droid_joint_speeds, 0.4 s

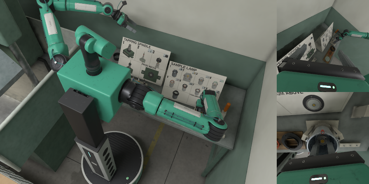R joints 17 84 -46 101 -103 64 6, 422 -568 920, 0 -1 -100, 21 -98 1, 25. L joints 126 44 -117 113 135 -28 173, 562 43 1346, 23 -78 -58, -85 -45 27, 110. Torso joints 791. Base. Camera -500 -549 2283, 52 28 -81, 46 -89 -1

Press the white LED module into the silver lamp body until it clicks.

[0.00, -0.04, -0.01, -0.04, -0.02, 0.00, -0.02, 0.77, -0.01, -0.01, 0.00, -0.01, 0.00, 0.00, 0.00, 0.00, -0.001, 0.000, 0.000, 0.000]
